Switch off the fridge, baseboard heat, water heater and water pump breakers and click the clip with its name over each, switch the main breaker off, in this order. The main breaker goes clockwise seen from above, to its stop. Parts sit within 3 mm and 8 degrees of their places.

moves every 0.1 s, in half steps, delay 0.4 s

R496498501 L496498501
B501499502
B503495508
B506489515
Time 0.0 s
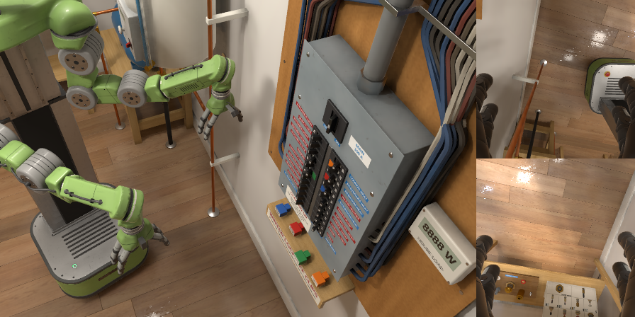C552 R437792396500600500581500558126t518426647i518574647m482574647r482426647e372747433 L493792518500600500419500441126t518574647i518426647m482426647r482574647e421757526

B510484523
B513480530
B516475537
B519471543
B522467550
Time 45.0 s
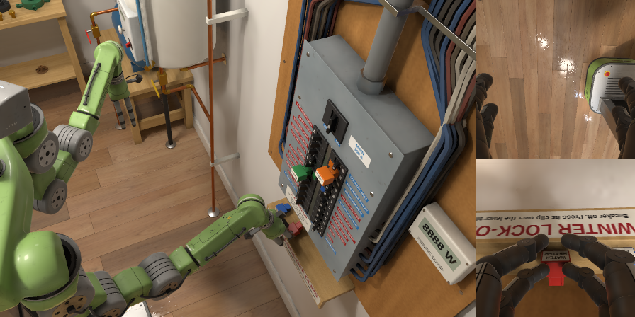C552 R545824429548585520461500592019t518482647i518517646m482519647r482480647e452780371 L405792534500600500540500408126t518574647i518426647m482426647r482574647e383757466

R482492492495500510500
R484492491497500510500
R489496494
R496498495499500503500
hold
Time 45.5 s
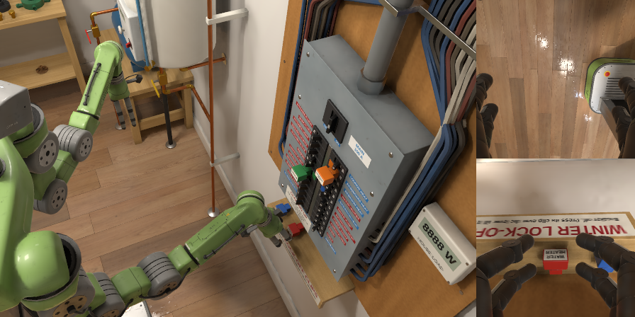C552 R541820428542589518461500592043t518470647i518529646m482530647r482470647e453778372 L405792534500600500540500408126t518574647i518426647m482426647r482574647e383757466

R499498498
R502500499
R510508503
R522516507499502503500
R529520508498502505500
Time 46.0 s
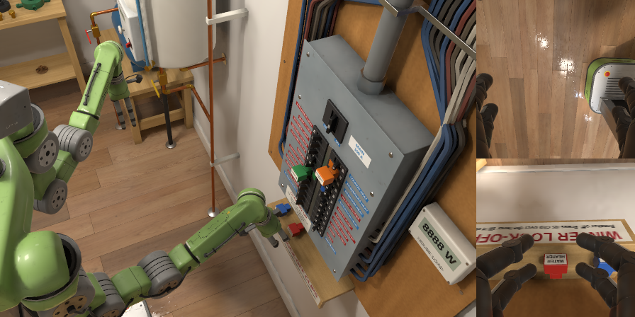C552 R539820427539591517461500592043t518470647i518530646m482530647r482470647e453778372 L405792534500600500540500408126t518574647i518426647m482426647r482574647e383757466

R530520510498500505500
R527520509
R522516507501500502500t500503500i500497500m500497500r500503500
R513510501t500505500i500495500m500495500r500505500
R506504500500500500500t500505500m500495500r500505500
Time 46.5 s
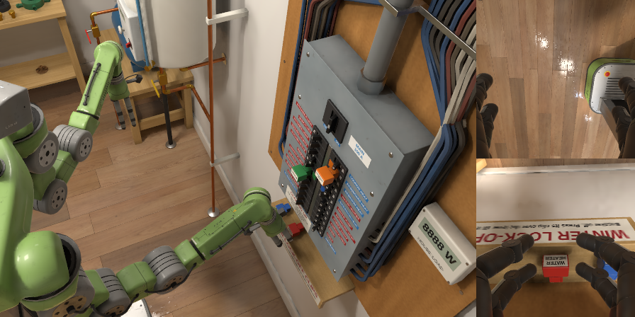C552 R544824429536592515462500592043t518470647i518530646m482530647r482470647e459773375 L405792534500600500540500408126t518574647i518426647m482426647r482574647e383757466

Rt500505500i500495500m500495500r500505500
Rt500505500i500495500m500494500r500502500
Rt500505500i500495500m500499500r500500499
R499500496t500505500i500495500
R497500497t500505500i500495500r500501500
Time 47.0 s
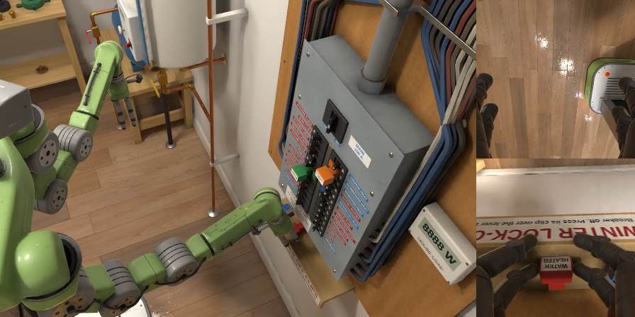C552 R549828431534593514462500592034t518475647i518525646m482526647r482474647e463770378 L405792534500600500540500408126t518574647i518426647m482426647r482574647e383757466

Rt500505500i500495500r500500501
R497498497t500505500i500495500r500499500
R496498495t500505500i500495500r500500499
Rt500505500i500495500r500500499
Rt500505500i500495500
